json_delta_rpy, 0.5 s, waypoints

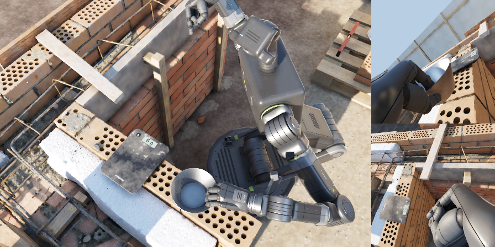R 332 -62 369, 29 68 -67, 60 -68 -43, 0, tips 21 44 80, 17 48 125, 6 43 75, -10 40 66, -22 39 59. L 352 390 85, 56 -29 -77, -69 35 -63, 0, tips 17 -37 123, 21 -50 125, 7 -48 124, -12 -51 121, -27 -58 109. Camera 476 746 1111, -7 -53 -85, -99 17 -2

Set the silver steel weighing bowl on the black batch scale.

{"right": {"position": {"x": -0.4, "y": 0.0, "z": 0.2}, "rotation": {"roll": 0.1, "pitch": 0.0, "yaw": 0.0}, "thumb": {"thumb_x": -0.1, "thumb_y": -0.1, "thumb_z": -0.1}, "index": {"index_x": -0.2, "index_y": -0.2, "index_z": 0.1}, "middle": {"middle_x": 0.3, "middle_y": 0.4, "middle_z": 0.1}, "ring": {"ring_x": 0.0, "ring_y": 0.0, "ring_z": -0.1}, "little": {"little_x": 0.0, "little_y": 0.0, "little_z": -0.1}}, "left": {"position": {"x": 48.0, "y": -46.4, "z": 1.6}, "rotation": {"roll": 0.4, "pitch": 1.4, "yaw": 4.5}, "thumb": {"thumb_x": 3.7, "thumb_y": -38.1, "thumb_z": -21.0}, "index": {"index_x": -2.7, "index_y": 24.9, "index_z": -13.0}, "middle": {"middle_x": -2.5, "middle_y": 9.9, "middle_z": -6.0}, "ring": {"ring_x": 0.3, "ring_y": 2.8, "ring_z": -1.2}, "little": {"little_x": 1.0, "little_y": 2.2, "little_z": -1.0}}}
